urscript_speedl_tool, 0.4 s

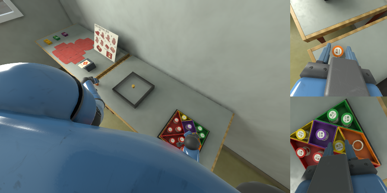R 348 777 96, 43 87 26, 52 0 -85, 39. L -517 797 629, -18 77 62, 96 0 28, 50. Base. Camera 850, 0 87 49, 100 0 0

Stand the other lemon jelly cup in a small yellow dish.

speedl(in_tool([-0.021, 0.001, 0.036, 0.00, 0.00, 0.00]), a=5) # right
rq_move(155) # right
speedl(in_tool([-0.018, 0.000, 0.021, 0.00, 0.00, 0.00]), a=5) # left
rq_move(128) # left
set_base([0.000, 0.000, 0.000])
